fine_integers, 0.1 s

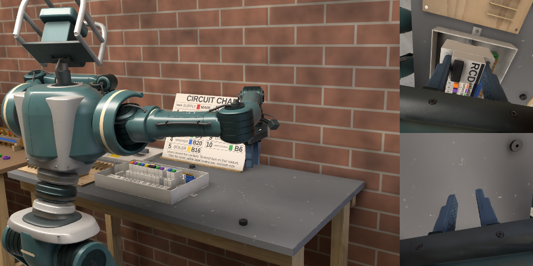R 382 -427 145, 0 0 -100, -100 0 0, 30. L 356 172 163, -1 0 -100, 100 -2 -1, 44. Base. Camera -846 -1101 569, 79 57 -23, 57 -82 -3
38166,-42653,14475,22165,-22225,28,2992,35647,17160,16319,-22326,-21979,35,4436,0,0,0

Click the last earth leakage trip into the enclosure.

38149,-42654,14438,22168,-22229,13,2992,36380,12791,14047,-22360,-22042,66,3513,-2,-1,0
